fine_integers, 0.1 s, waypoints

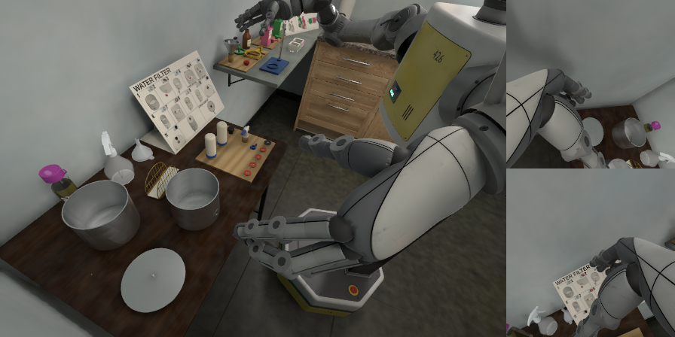R 569 -271 468, 59 64 -49, 70 -71 -8, 104, tips 9 -10 133, 25 112 135, 7 113 135, -11 113 131. L 454 436 528, 66 -51 -55, -38 -86 35, 104, tips 9 10 133, 25 -112 135, 6 -113 135, -11 -113 131. Base. Camera 483 590 710, 1 -68 -73, -99 -11 9
56924,-27057,46844,-22299,-8445,-12495,10370,876,-994,13308,2490,11223,13492,653,11268,13535,-1139,11307,13135,45449,43616,52849,23854,-2781,11095,10370,877,987,13310,2492,-11247,13484,647,-11252,13532,-1140,-11326,13128,0,0,0

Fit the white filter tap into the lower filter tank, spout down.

56860,-27025,46864,-22294,-8445,-12513,10370,876,-994,13308,2491,11222,13493,654,11266,13535,-1140,11305,13136,45471,43618,52809,23855,-2788,11107,10370,877,987,13310,2493,-11249,13484,647,-11251,13532,-1141,-11326,13128,1834,-473,1453
